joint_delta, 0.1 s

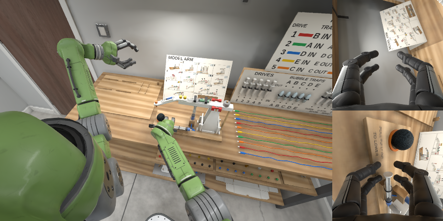R joints -53 17 36 38 -9 -69 63, 548 263 52, 64 19 -74, 71 22 67, 28, tips 18 -22 147, 18 22 147, -18 22 146, -18 -22 146. L joints 51 21 58 47 98 -110 -14, 611 502 400, 86 -35 -38, -36 12 -92, 41, tips 18 29 146, 18 -28 146, -18 -29 146, -18 29 147. Torso joints 765. Base. Head 29 49. Camera 102 42 759, 58 32 -75, 48 -88 0

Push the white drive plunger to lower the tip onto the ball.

R501502499499500502499496t500503500i500497500m500498500r500503500 L500502498499500501499501i500500500m500501500r500500500 B500500500 E501500
